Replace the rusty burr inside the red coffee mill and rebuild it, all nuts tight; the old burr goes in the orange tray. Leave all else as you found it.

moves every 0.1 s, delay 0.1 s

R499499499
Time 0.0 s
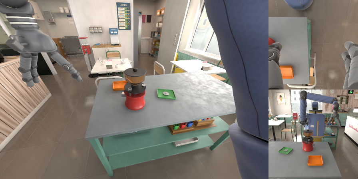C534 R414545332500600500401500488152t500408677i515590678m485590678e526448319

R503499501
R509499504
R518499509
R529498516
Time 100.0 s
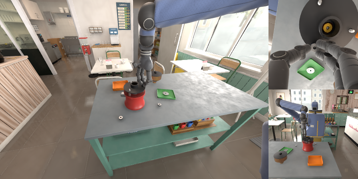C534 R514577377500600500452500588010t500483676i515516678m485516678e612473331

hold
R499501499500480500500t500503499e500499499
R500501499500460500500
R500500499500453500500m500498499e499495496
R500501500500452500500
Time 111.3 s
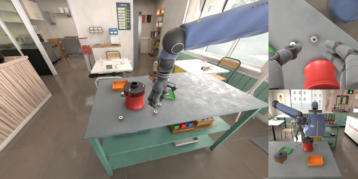C534 R535598353500600500424500435056t500460677i515538678m485538679e635479318

R490453506500495499500e491480488
R484459509500494500500e485481494
R477469514500494500500e478483503
R470479520500495499500e469486512
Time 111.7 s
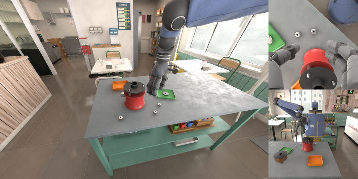C534 R532576356500600500430500429066t500455677i515543678m485543678e630469312

R463489525500495499500e462490520
R459496527500494500500e460493523
R459499527500495500500e461495523
R462499525501495500500e463498520
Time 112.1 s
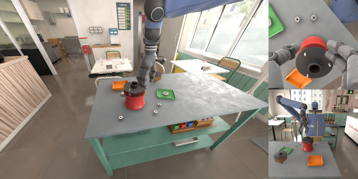C534 R518569366500600499436500423066t500455677i515544678m485543678e613463320

R466499522501495501500e468500517
R474499516501495501500
R483500510
R490501506501498500500
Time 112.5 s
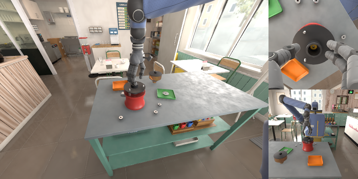C534 R503569377500600499442499418066t500455677i515544678m485543678e599462327

R495500502
hold
hold
hold
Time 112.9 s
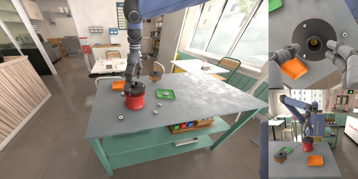C534 R499569379500600500445500417066t500455677i515544678m485543678e596462329

R499504499
R498510499
R498515499
R498517499
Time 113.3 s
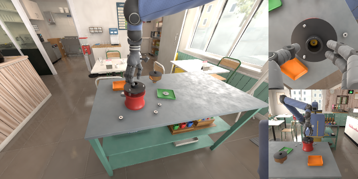C534 R499572379500600500445500417066t500455677i515544678m485543678e596463330

R499513498
R499508498
R499503499
R499500499
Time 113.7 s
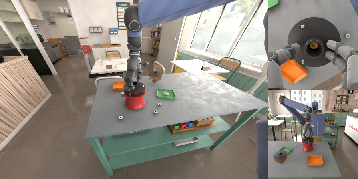C534 R499578379500600500445500417066t500455677i515544678m485543678e596466333

hold
Rt500504500i500496500m500496500
Rt500512500i500488500m500488500
Rt500512500i500488500
Rt500512500i500488500m500488500
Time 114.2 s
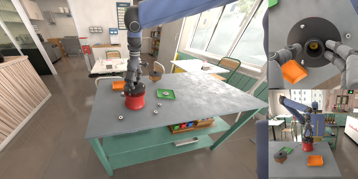C534 R499578379500600500445500417054t500461677i515538678m485537678e596466333

Rt500502500i500498500m500499500
Rt500509497i500494498m500494498
Rt500517494i500489496m500489496
Rt500521492i500485495m500484495
Ri500485496
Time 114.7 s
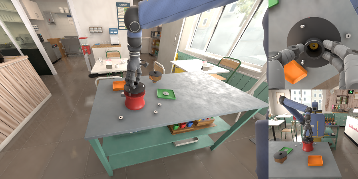C534 R499578379500600500445500417043t500467676i515533678m485533678e596466333

Rt500521494i500483496m500483496
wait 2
R499495499
R499491499e501496496
R499489499e501495495
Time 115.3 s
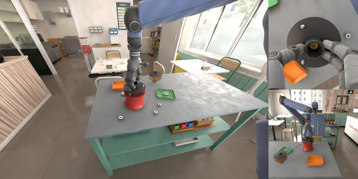C534 R499578379500600500445500417042t500468676i515532678m485533678e596466333

R499489499e501497497
R498487499e501496497
R496485499e498495496
R486485501e489495500
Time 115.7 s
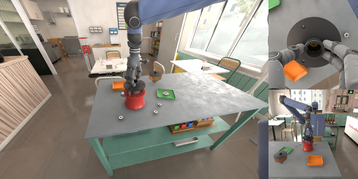C534 R499573379500600500445500417042t500468676i515532678m485533678e596464331

R474487504500500500500e477496505
R460493507e465498510
R451498508e456501514
R447499509e453502515
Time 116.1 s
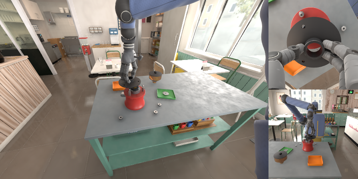C534 R488569382500600500445500417042t500468676i515532678m485533678e585461332

R448500509e453504513
R452506508e457508513
R457513506e462512514
R466524505e471517517
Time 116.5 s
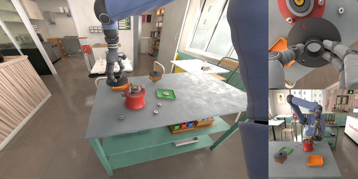C534 R468570386501600499445500417042t500468676i515532678m485533678e564462338

R476534503e480522519
R484543502e488526522
R488549501e490529523
R492551500e493530522
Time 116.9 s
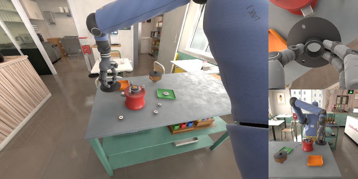C534 R455582388501600499445500417042t500468676i515532678m485533678e553471346

R494550499e494530520
R497542498e496526517
R499534498e498522514
R500523499e499516510
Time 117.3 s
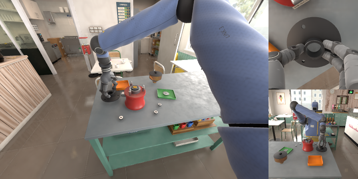C534 R451607389500600500445500417042t500468676i515532678m485533678e549483354

R499514499
R499509498
R499507499
hold
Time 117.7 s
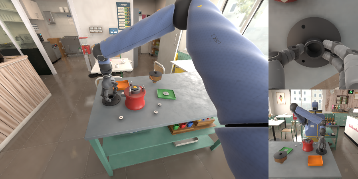C534 R451616389500600500445500417042t500468676i515532678m485533678e549488357

R500500499
hold
hold
Rt500516496i500487497m500487497
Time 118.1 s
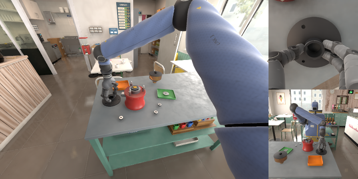C534 R451616389500600500445500417043t500467676i515532678m485533678e549488357

R499499499t500505499i500496499m500495499
Rt500499500i500501500m500501500
Rt500498500i500502500m500502500
Rt500497500i500503500m500503500
Rt500496500i500504500m500504500
Rt500491500i500508500m500508500
Rt500493500i500506500m500506500
hold
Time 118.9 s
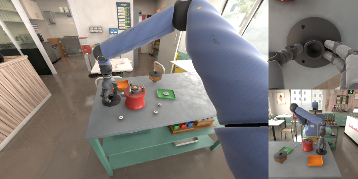C534 R451616389500600500445500417057t500460677i515539678m485539678e549488357

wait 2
R500498499
R500493499
R499486499t500496500i500505500m500504500
R499473499500499500500t500487500i500513500m500513500
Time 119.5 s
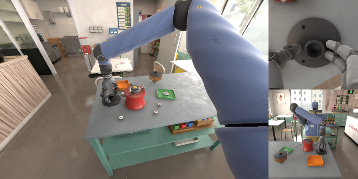C534 R451615389500600500445500417062t500457677i515541678m485541678e549488357

R499462499500498500500t500485500i500515500m500515500e502479487
R500453498500496500500
R502449498500492500500
R505449499500490500500m500502500
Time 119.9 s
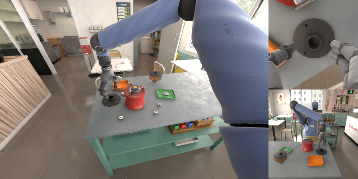C534 R451600389499600500448500415089t500444677i515555678m485555678e551479351

R508450498500489499500e505471478
R513458496500489499500e508473478
R519465495500489499500
R530475494500488499500
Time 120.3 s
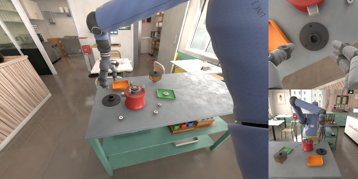C534 R454581388499600500461500408092t500442677i515556678m485557678e555466341

R538484492500488500500
R545492490500489500500e541491487
R548497489499489499500e541493486
R548499488499488499500e541496487
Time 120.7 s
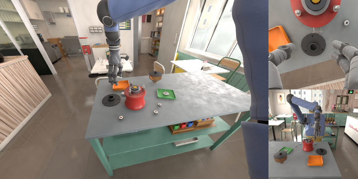C534 R469572385499600501478500402092t500442677i515556678m485557678e570460334

R545499489500488499500e540497487
R540500491500489499500e534498488
R532501492500490499500e526500490
R520503494499492499500e516501495
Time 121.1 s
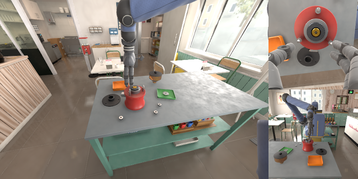C534 R492572380499600501498501400092t500442677i515556678m485557678e588458328

R510504497499494499500
R503503498
hold
hold
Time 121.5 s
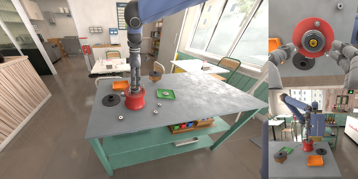C534 R498574379500600500507500400092t500442677i515556678m485557678e593458326

hold
R500507500
R499516500
R499524500
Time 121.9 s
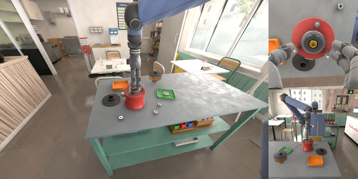C534 R499575379500600500507500400092t500442677i515556678m485557678e593459327

R499527499e502513513
R499522499e502511510
R499513498e502508507
R499505498e502505504
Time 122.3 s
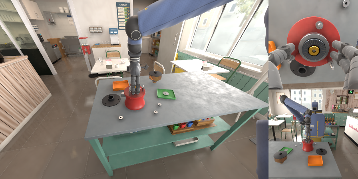C534 R499587379500600500507500400092t500442677i515556678m485557678e592463331

Re502502502
R499498499
Rt500504500i500496500m500496500
Rt500512500i500488500m500488500
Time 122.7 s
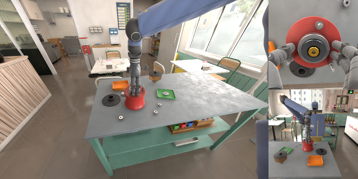C534 R499588379500600500507500400092t500442677i515556678m485557678e592464332

Rt500512500i500488500m500488500
Rt500512500i500488500m500488500
Rt500502500i500499500m500498500
Rt500508499i500494499m500494499
Rt500516497i500488498m500488498
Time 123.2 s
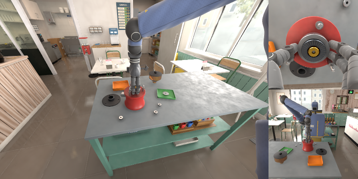C534 R499588379500600500507500400071t500453676i515546678m485546678e592464332

Rt500520496i500485498m500485498
Rt500522496i500483498m500483498
hold
Rm500483498
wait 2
R499495499
R499490499501500500500
R499484499
R499480499
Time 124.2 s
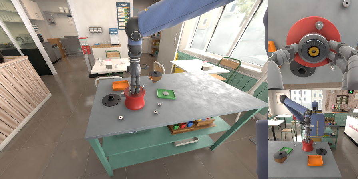C534 R499586379500600500507500400071t500453676i515546678m485546678e593463331

R499472499
R501467498e502487486
R508472496e508489485
R517481494e516495486
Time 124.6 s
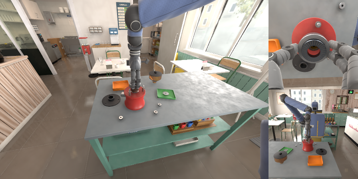C534 R499575379500600500507500400071t500453676i515546678m485546678e594459326

R532489491e529499484
R543495487e539502482
R549498485e549513486
R550500485e552522489
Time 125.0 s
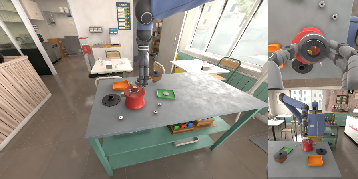C534 R513570375500600501507501400071t500453676i515546678m485546678e606457318

R551505485e549521486
R548510485e544518483
R543519486e538520487
R540528488e535523491
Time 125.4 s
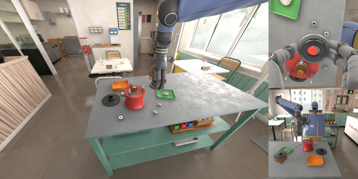C534 R535573369499600501507501400071t500453676i515546678m485546678e628466311

R536535489e532526494
R533538489e530528496
R532539489e529529496
R531538490e529529495
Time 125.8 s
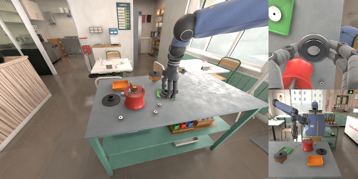C534 R552589364500600500507500400071t500453676i515546678m485546678e642477308

R530537490e529533496
R527534491e531543499
R521529493e525539500
R513524495e514524500
